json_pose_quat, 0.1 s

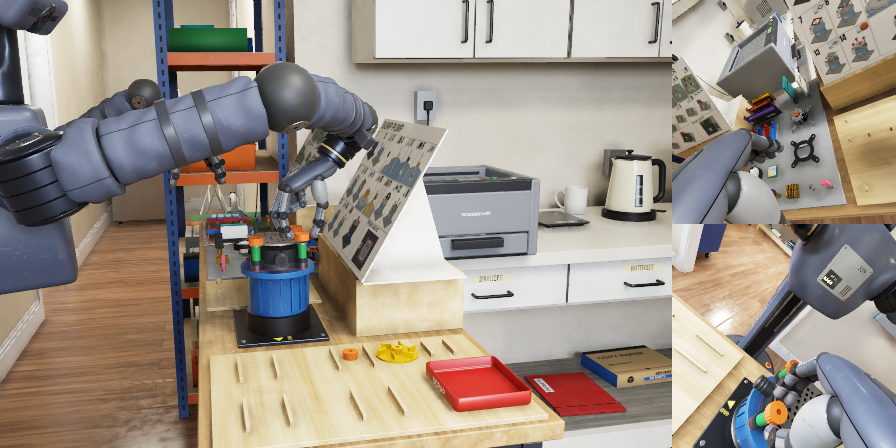R 499 -132 196, -4 1 -100, -96 28 4, 29, tips 16 25 125, 24 69 125, 6 68 125, -10 42 57, -22 41 52. L 472 305 240, 0 0 -100, -100 0 0, 96, tips 15 12 123, 21 -106 124, 4 -106 125, -13 -107 122, -28 -104 102. Base. Camera -62 -1149 446, 52 83 -20, 85 -53 -1
{"right": {"position": [0.499, -0.132, 0.196], "rotation": [0.011, 0.601, -0.799, -0.015], "gripper": 0.029, "thumb": [0.016, 0.025, 0.125], "index": [0.024, 0.069, 0.125], "middle": [0.006, 0.068, 0.125], "ring": [-0.010, 0.042, 0.057], "little": [-0.022, 0.041, 0.052]}, "left": {"position": [0.472, 0.305, 0.240], "rotation": [0.001, 0.707, -0.707, 0.000], "gripper": 0.096, "thumb": [0.015, 0.012, 0.123], "index": [0.021, -0.106, 0.124], "middle": [0.004, -0.106, 0.125], "ring": [-0.013, -0.107, 0.122], "little": [-0.028, -0.104, 0.102]}, "base": [0.000, 0.000, 0.000]}

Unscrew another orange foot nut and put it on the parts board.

{"right": {"position": [0.499, -0.133, 0.196], "rotation": [0.007, 0.386, -0.922, -0.017], "gripper": 0.031, "thumb": [0.015, 0.024, 0.125], "middle": [0.006, 0.069, 0.125], "ring": [-0.010, 0.041, 0.061], "little": [-0.021, 0.038, 0.056]}}
